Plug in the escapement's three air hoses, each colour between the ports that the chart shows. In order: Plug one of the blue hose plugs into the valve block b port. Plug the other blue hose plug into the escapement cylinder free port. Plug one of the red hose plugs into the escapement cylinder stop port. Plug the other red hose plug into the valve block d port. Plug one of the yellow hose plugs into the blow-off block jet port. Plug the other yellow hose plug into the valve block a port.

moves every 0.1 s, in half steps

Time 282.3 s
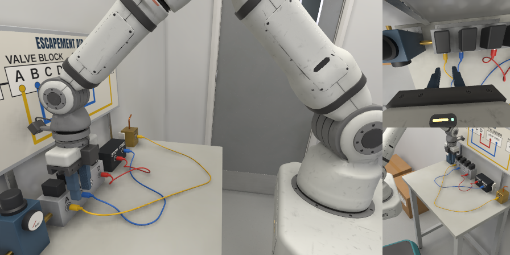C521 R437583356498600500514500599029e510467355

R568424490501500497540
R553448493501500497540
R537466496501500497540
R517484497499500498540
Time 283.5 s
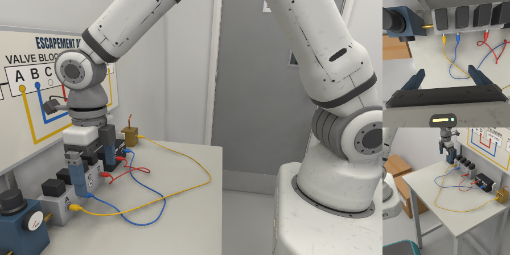C521 R448571354500600500514500599110e522456354

hold
hold
hold
hold
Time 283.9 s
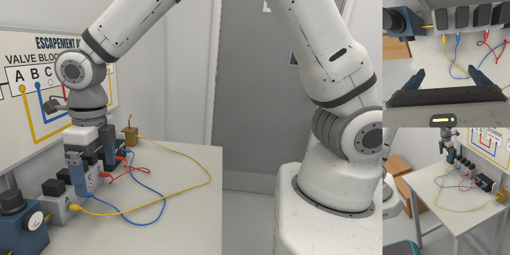C521 R448571354500600500514500599110e522456354

done
